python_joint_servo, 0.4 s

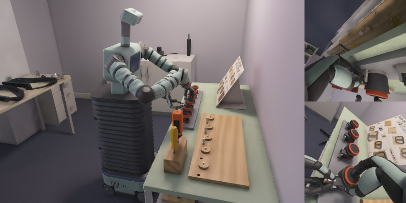R joints 59 44 -48 104 90 -85 28, 484 -77 84, -6 -12 -99, 50 85 -13, 28, tips 12 18 104, 19 58 104, 5 59 104. L joints 63 20 -86 109 19 -87 -21, 441 -80 45, 100 -7 -5, 8 64 76, 2, tips 13 -31 105, 20 -45 106, 5 -47 104. Torso joints 226. Base. Camera 676 -1412 661, -29 87 -40, 96 29 -5
right.servo_j([1.037, 0.765, -0.842, 1.823, 1.579, -1.490, 0.492])
right.gripper.move(0.028)
right.move_thumb(0.012, 0.018, 0.104)
right.move_index(0.019, 0.058, 0.104)
right.move_middle(0.005, 0.059, 0.104)
left.servo_j([1.098, 0.353, -1.505, 1.907, 0.328, -1.521, -0.372])
left.gripper.move(0.002)
left.move_thumb(0.013, -0.031, 0.105)
left.move_index(0.020, -0.045, 0.106)
left.move_middle(0.005, -0.047, 0.104)
torso.move(0.226)
base.move(0.000, 0.000, 0.000)

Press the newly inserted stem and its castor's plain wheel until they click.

right.servo_j([1.034, 0.759, -0.856, 1.807, 1.582, -1.497, 0.485])
right.gripper.move(0.033)
right.move_index(0.021, 0.065, 0.106)
right.move_middle(0.006, 0.063, 0.106)
left.servo_j([1.108, 0.356, -1.499, 1.891, 0.329, -1.503, -0.380])
left.gripper.move(0.000)
left.move_thumb(0.014, -0.042, 0.101)
left.move_index(0.018, -0.037, 0.103)
left.move_middle(0.005, -0.044, 0.103)
torso.move(0.225)
